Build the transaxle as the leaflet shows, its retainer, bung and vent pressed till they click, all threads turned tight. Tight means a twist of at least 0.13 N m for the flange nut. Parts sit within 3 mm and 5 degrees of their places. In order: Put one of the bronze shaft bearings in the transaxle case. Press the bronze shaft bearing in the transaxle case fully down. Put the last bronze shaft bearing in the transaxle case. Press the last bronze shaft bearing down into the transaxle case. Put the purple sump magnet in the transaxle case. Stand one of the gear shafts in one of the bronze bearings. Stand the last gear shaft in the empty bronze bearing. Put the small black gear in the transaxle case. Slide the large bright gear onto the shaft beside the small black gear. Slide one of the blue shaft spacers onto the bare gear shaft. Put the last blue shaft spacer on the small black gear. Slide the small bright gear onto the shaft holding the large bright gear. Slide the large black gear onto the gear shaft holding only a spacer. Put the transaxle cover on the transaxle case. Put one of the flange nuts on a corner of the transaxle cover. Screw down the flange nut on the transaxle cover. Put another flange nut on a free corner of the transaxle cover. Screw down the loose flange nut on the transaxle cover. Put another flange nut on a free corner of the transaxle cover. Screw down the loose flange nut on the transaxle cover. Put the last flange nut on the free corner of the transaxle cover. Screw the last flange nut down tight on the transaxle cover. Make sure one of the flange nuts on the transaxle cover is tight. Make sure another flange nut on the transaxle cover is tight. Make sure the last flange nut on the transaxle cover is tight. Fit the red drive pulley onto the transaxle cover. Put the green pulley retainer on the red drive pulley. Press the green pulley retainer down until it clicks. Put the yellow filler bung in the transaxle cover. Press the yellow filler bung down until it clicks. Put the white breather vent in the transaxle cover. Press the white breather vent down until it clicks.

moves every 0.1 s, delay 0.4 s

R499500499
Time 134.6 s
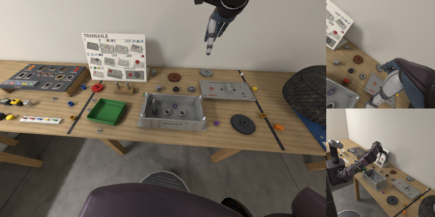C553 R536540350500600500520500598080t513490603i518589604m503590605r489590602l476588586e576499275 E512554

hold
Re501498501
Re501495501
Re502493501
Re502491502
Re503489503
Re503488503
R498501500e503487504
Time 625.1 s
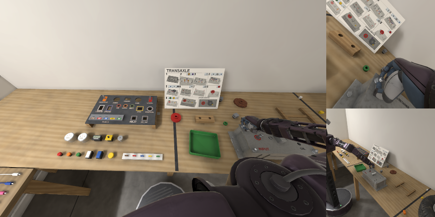C549 R617639334500600506502494600005t514526590i515552591m505536562r492534555l482533550e610548264 E480550

R499499500500508499500t504524483m500500497r500500498l500500498
R499499500500515500500
R499499500500519500500i506475480m500500498r500500498l500500498
R499499500500519500500m500500498r500501498
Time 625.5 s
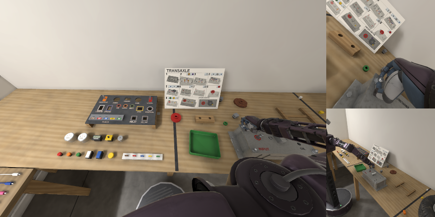C549 R617639334500600506502494600005t514527591i515552592m505536558r492533552l483533547e610548264 E480550

R500500500500519500500
R500500499500518500500
R501500499500512500500t509525482m500501499r500501499l500501499
R501500499e498498506
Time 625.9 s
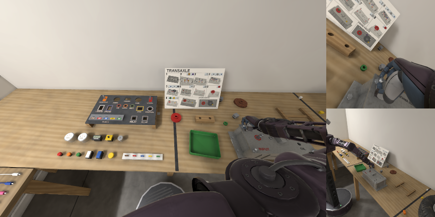C549 R617639334501600506520494598005t512527591i515552592m505537555r492533550l482533545e609545267 E480550

Re499499504
hold
Ri505475480r499501499l500501499
R501500499500502499500
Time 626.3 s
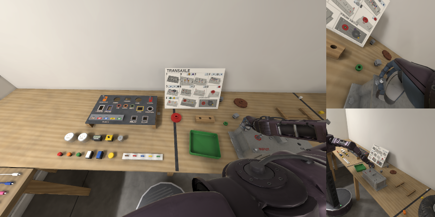C549 R617639334503600505542494591005t509527591i516552592m505537553r492534548l482533544e609544269 E480550

R500500499500507499500
R499500499500511500500
R500500499500508500500t512525481r500501500
R500500499
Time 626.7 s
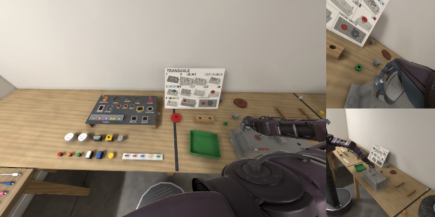C549 R616639334502600505542494591005t509527591i516552592m505538553r492535548l482534543e608543270 E480550

hold
hold
R500500499500493500500t508514492i501485492
R500500499500485500500t500499500i500499500
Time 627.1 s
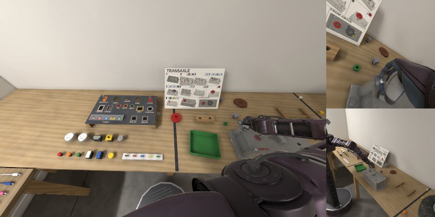C549 R616639334503600505551494586005t507527591i516552592m505538553r491536547l482535542e608543271 E480550

R499500500500482501500t498498500i498502500
R498499501500483500500t497495500i496506500
R498492500500489500500t499489499i498510499m500499502r500500501l500500501
R499485500t503491500i498509499m500500505r500498505l500499502
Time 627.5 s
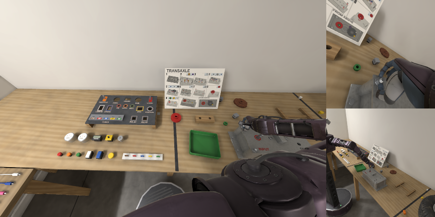C549 R617639334503600505545494589005t510527591i519551593m505538553r491536547l482535542e608543271 E480550

R499481499500499500500t505495500m500500505r500499503l501498505
R499481500t505500500i499501499m500500505r500498505l501499503
R498484501i499500500m500500504r500499504
R498488501t502501500m500500504r500499504l500500501
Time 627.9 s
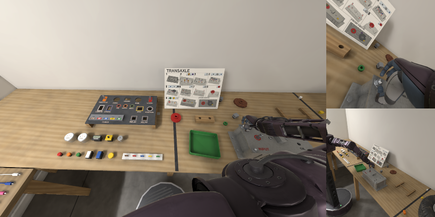C549 R616637334502600506527494596016t507519590i515559592m505537554r491536548l481535543e608543269 E480550

R499493500r500500502l500500501
Rl500500501
Ri500499500r500500501l500500501
Rl500500501
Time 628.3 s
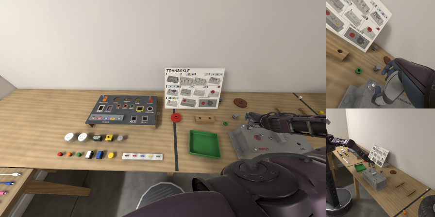C549 R616630335502600506526494596019t513517590i514562591m505537560r491534553l482533546e608537267 E480550

Rl500500501
Rt500498503i500503504m500499503
Rt501491510i501512511m499504519l501500501
Rt500481513i503521512m499519535
Rt500477509i504522507m500546537
Rt500482503i505512502m501545523l500500501
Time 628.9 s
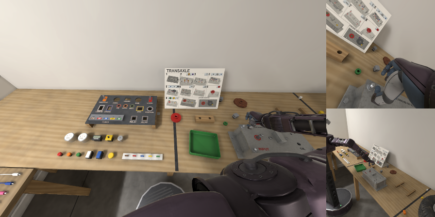C549 R616629335502600506526494596019t514517591i514561592m505537562r492534555l482533548e608535267 E480550

Rt499490500i504504501m501534507
Rt499495499i502503500m501515500
hold
hold
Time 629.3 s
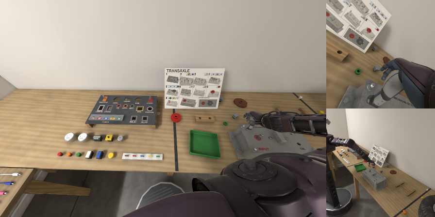C549 R616629335502600506526494596056t514500604i516582604m504555598r492534556l482533549e608535267 E480550

Rm500501500
hold
R499499500t500514501i500492501m500491500
R499496500t500517501i500488501m500487500
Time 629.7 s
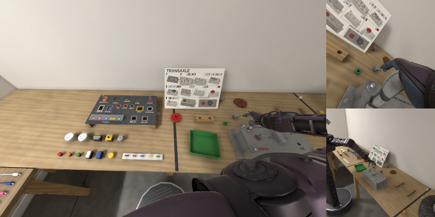C549 R616629335502600506526494596080t513490603i520589604m506589605r492534556l482533550e608535267 E480550

R499493500t500516501i500487500m500488500
R498494500t500507500i501489500m500488500
R498496500t500503500i501495500m500493500
R499498500t501517498i500494500m500493499r500500499l500500499
Rt500504500m500496500r501500500l500499500
R499499500t501518498i499491500m500491499r500500499l500500499
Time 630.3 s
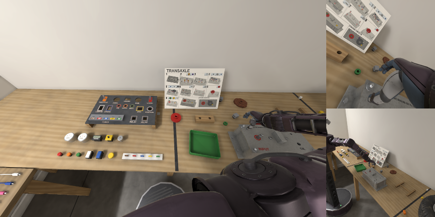C549 R616628334502600506527494596060t513505604i519577605m505578605r492534556l482533550e607534267 E480550

Rt499495501i500498500m500499501r500500501l500500501
B502501500
B509505500
B521513500
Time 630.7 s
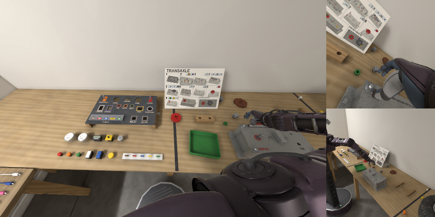C549 R616627335502600506526494596040t513516604i520569605m505569605r492534555l482533549e607533267 E480550

Rr500500499 B534521500
B543526500
B548529500
B548529500
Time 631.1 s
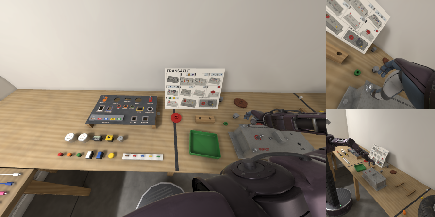C549 R616627335501600506526494596042t512513605i520567605m505567605r492534556l482533550e606533267 E480550

B543526500
B533520501
B521513501
B509505500
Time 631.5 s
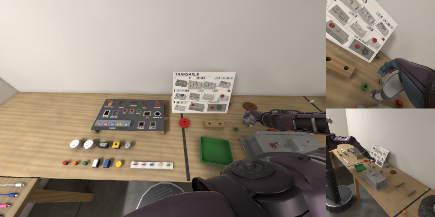C549 R616627335502600505526494596043t512511605i520567605m505568605r492534555l482533550e607533267 E480550

hold
hold
hold
hold
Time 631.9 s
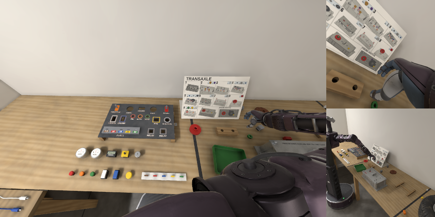C549 R617627334502600505526494596043t512511605i520567605m505568605r492534555l482533550e609533265 E480550

hold
hold
hold
hold
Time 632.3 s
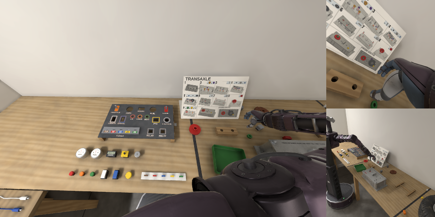C549 R616627335501600506526494596043t512511605i520567605m505568605r492534555l482533550e607533267 E480550

hold
R497500500
R487502501500497500500
R476505503499495500500
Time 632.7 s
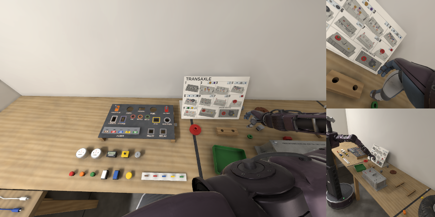C549 R616627334502600506526494596043t512511605i520567605m505568605r492534555l482533550e607533266 E480550

R463508505499492500500
R453511506499490500500
R448512506499488500500
R446512506498488500500
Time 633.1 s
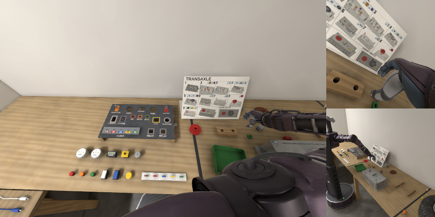C549 R614627335501600506525494597043t512511605i520567605m505568605r492534555l482533550e607534267 E480550

R446512506498488500500
R445512507499488500500
R447512507499488500500
R448512506499488500500
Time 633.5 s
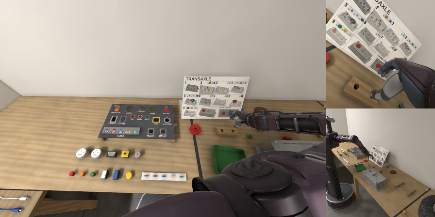C549 R596632337501600504511496599043t512511605i520567605m505568605r492534555l482533550e607537271 E480550

R450511505499489500500
R456510505499490500500
R464510504499492501500
R473510503499494501500
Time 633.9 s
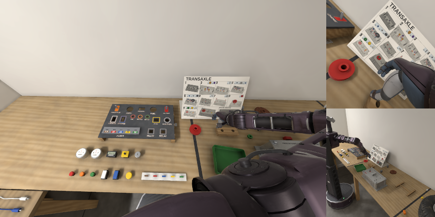C549 R574637339501600502494498600043t512511605i520567605m505568605r492534555l482533550e606547278 E480550

R484509502
R493509501500499500500
R498507499
R499504499
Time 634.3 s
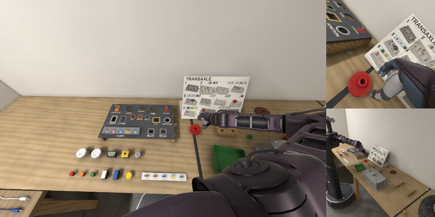C549 R556642341500600500479500598043t512511605i520567605m505568605r492534555l482533550e603559283 E480550

hold
hold
hold
hold
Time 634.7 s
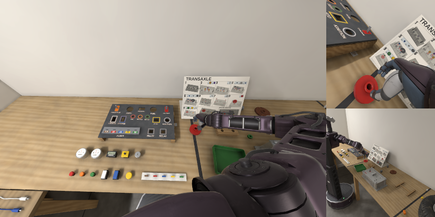C549 R551646342500600500476500597043t512511605i520567605m505568605r492534555l482533550e601563285 E480550

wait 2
R500508499
R500517499
R500521499
R500520500
R499516500
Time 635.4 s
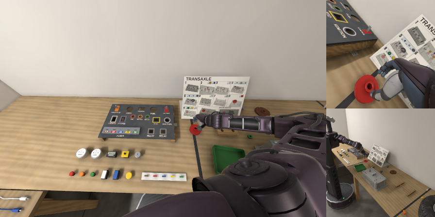C549 R552646342500600500476500597043t512511605i520567605m505568605r492534555l482533550e601564285 E480550

R499511499
R499507499
R499504500
hold
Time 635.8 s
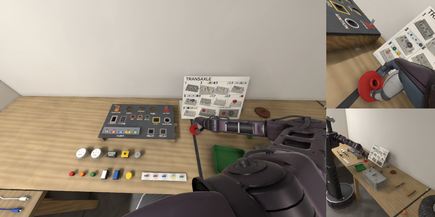C549 R552655342500600500476500597043t512511605i520567605m505568605r492534555l482533550e599569285 E480550

hold
Rt501505500i500495500m500495500
hold
Ri500495500m500495500
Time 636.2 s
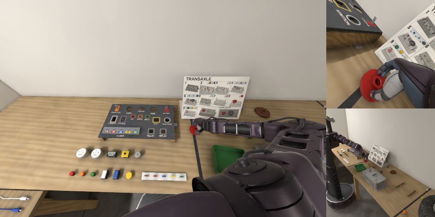C549 R552657342500600500476500597043t512511605i520567605m505567605r492534555l482533550e599571286 E480550

Rt500505500i500495500m500495500
Rt500505500i500495500m500495500
Rt500505500i500495500m500495500
Rt500505500i500495500m500495500
Rt500505500i500495500m500498500
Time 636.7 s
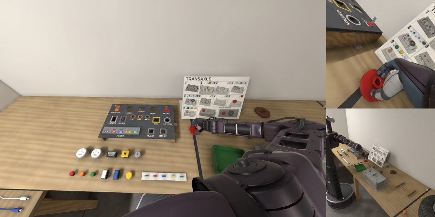C549 R552657342500600500476500597036t513514605i520563605m505562605r492534555l482533550e599571286 E480550

R500503499t500506500i500495500m500501500
Rt500505499i500498499m500498499
R500503499t501513497i499495498m500493498r500500498l501500498
Rt502519494i498490497m499489496
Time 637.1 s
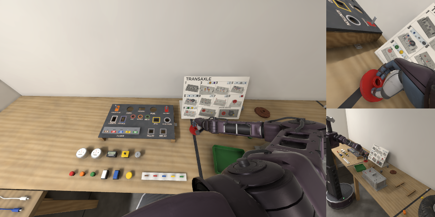C549 R552657342500600500476500597027t513517605i520558605m505557605r492534555l482533550e599571286 E480550

Rt502521494i498489497m499489496r500500497
Ri498488497m500489496l501500498
Rm500489496r500500498
Ri499489497r500500498l500500498
hold
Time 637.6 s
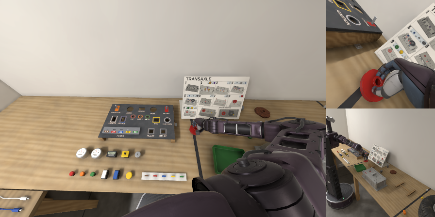C549 R552657342500600500476500597023t513520604i520556605m505557605r492534554l482533549e599571286 E480550

R500502499r500500498l500500498
R500500499
Rt501521494r500500498l500501498
R500499500
R499498500
R499496500r500501499l500501499
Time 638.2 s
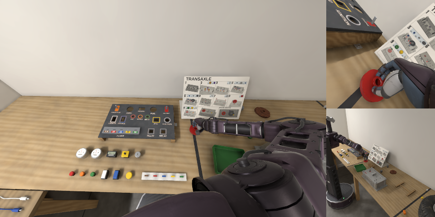C549 R552657342500600500476500597023t513520604i520555605m505556605r492533550l482533546e599571286 E480550

R499489500
R499479499
R506470496500502500500
R518463491500507500500r499501499
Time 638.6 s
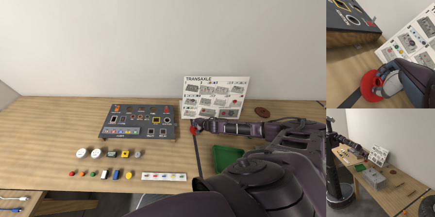C549 R552657342500600500476500597023t512520604i520555605m505556605r492533549l482534544e599571286 E480550

R531466484500512500500
R542475479500515500500
R548484477500517500500
R550487476500518500500
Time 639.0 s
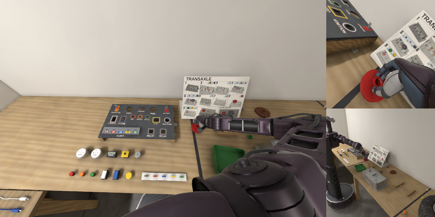C549 R554647341500600500479500598023t512520605i520555605m505556605r492534548l482535543e601565284 E480550

R550487476500518500500
R549487476499517500500
R550486476499517500500
R549487477500518500500
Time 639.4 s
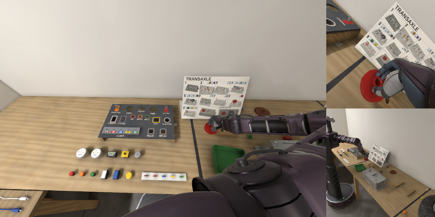C549 R572637332500600500501500600023t512520604i520555605m505556605r491535547l482535543e606546278 E480550

R548487477500518499500
R550487477500518499500
R549486477500517499500
R549486477499517500500
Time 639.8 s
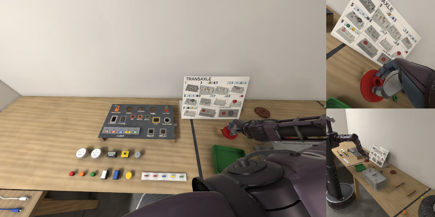C549 R594632322499600500526500596023t512520604i520555605m505556605r491535547l482535543e606532270 E480550

R548487477499518500500
R549487477500518499500
R549486477500517499500
R550486477500517499500t503521493r500501500
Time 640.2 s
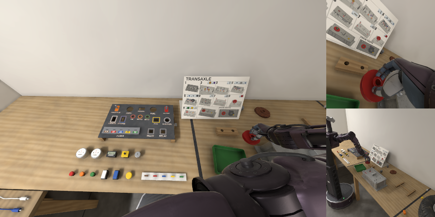C549 R615626312500600500550500586023t512520604i520555605m505556605r491535547l482535543e606524262 E480550

R548487478500517499500
R544488480500516500500
R537490482499514500500
R530493486499511499500
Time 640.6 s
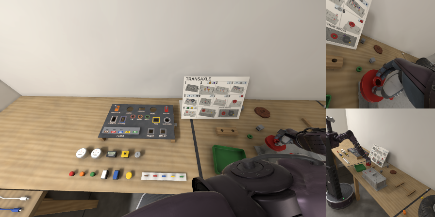C549 R637621303500600500571500571023t512520604i520555605m505556605r491535547l482535543e605520256 E480550

R520498491500508499500
R510504495
R503507498500502499500
R500505500
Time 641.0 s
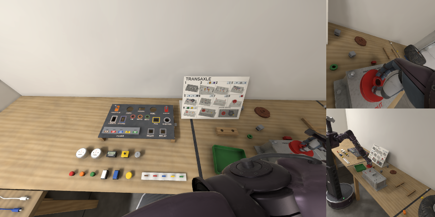C549 R655616294499600500585501553022t513520604i520555605m505556605r491536547l482535543e604519256 E480550

R498503501
hold
hold
hold
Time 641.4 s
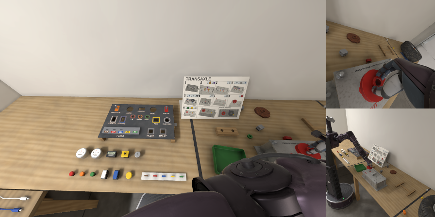C549 R660618292500600500588500548022t513520604i520555605m505556605r491536547l482535543e605521257 E480550

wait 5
Rt501520494i498489496
hold
hold
R497505500
R496510501
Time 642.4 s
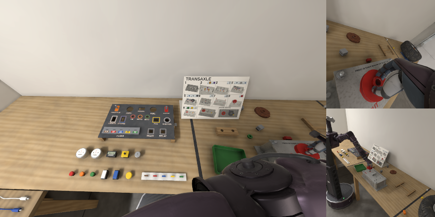C549 R660619292500600500588500548022t513520604i520555605m505556605r491536547l482535543e606522257 E480550

R497511501
R499509500
R499507500
R498504500
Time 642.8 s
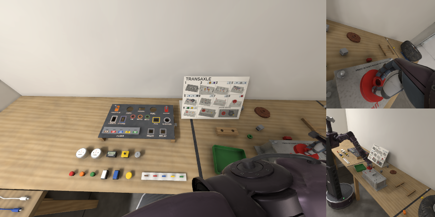C549 R659620292500600500588500548022t513520604i520555605m505556605r491536547l482535543e606523257 E480550

hold
R498500501
hold
hold
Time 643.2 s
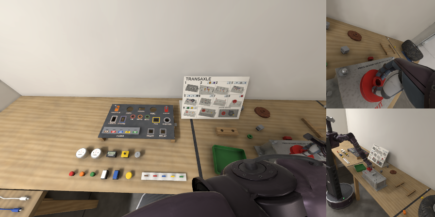C549 R659624292500600500588500548022t513520604i520555605m505556605r491536547l482535543e607526257 E480550

R499507500
R499515500
R499516500
R498514500
R497509500
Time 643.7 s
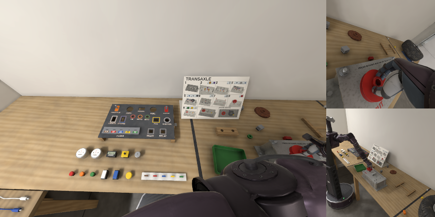C549 R659625292500600500588500548022t513520604i520555605m505556605r491536547l482535543e607527257 E480550

R497505500
hold
hold
hold
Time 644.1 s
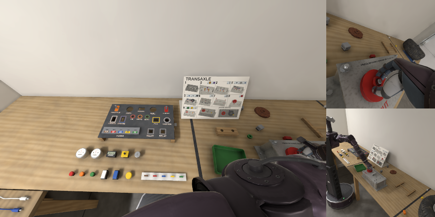C549 R659631292500600500588499548022t512520604i520555605m505556605r491536547l482535543e608532256 E480550

Rt501510498i499494499m500494499
Rt500499500i500499500m500499500
Rt500498500i500502500m500502500
Rt500496500i500504500m500504500
R498500501t500495500i500506500m500505500r500500501l500500501
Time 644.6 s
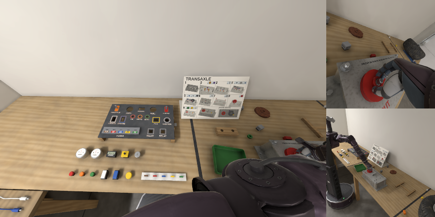C549 R659632292501600500588499548023t512520604i520555605m505556605r491536547l482535543e609533256 E480550

Rt500497500i499506500m500505499r500499504l500499503
Ri499503500r500499503
Rm500501500r500499505l501498504
R499494500r500500503
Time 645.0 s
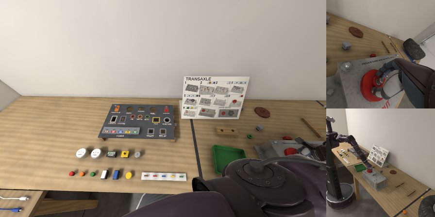C549 R659632292500600500588500548029t512517604i521559605m505560606r491536547l482535543e609533257 E480550

R498485500t501501500l501499503
R498478500r500500502
R498475500
R498478500l500500501
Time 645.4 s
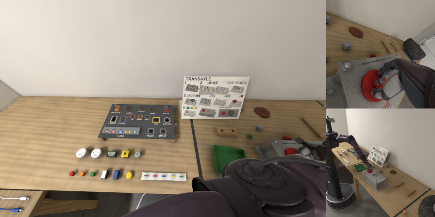C549 R659632293500600500588500548036t512515604i520563605m505564605r492534552l482533547e609534257 E480550

R499482501r500499501
R499488501
hold
hold
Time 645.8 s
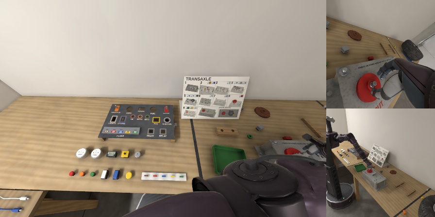C549 R659624292501600500588499548034t513516604i520563605m505563605r492534554l482532549e607527256 E480550

hold
R494503509t500497500i500503500m500503500
R488507520
R482512531t500497500
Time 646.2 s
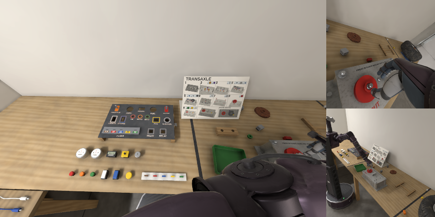C549 R659620292500600500588500548034t513516604i520563605m505563605r492534555l482532550e606523257 E480550

R479516538
R476519541e496515537
R475521542
R477527539
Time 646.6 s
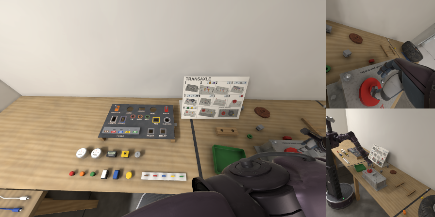C549 R656622298500600500588500548039t513514604i520565605m505566605r492534555l482532550e606523260 E480550

R480531534
R483532529500499501500
R486528525
R488523519
